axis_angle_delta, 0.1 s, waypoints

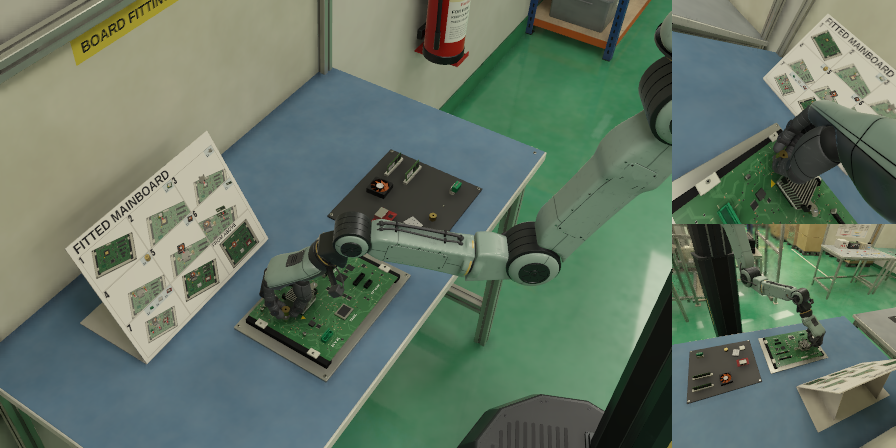R 717 76 57, 3 3 -100, 100 -1 3, 8, tips 20 42 148, 31 68 150, 8 70 149, -14 52 68. Camera 454 1084 1387, 11 -69 -72, -99 -16 1

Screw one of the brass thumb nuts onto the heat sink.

position: 0.0 0.0 -0.7; rotation: 0.02 -1.00 0.06 0.1; gripper: 0.0; thumb: 0.0 0.6 -0.2; index: -0.1 -0.3 -0.1; middle: 0.0 -0.3 -0.1; ring: 0.0 0.0 0.0
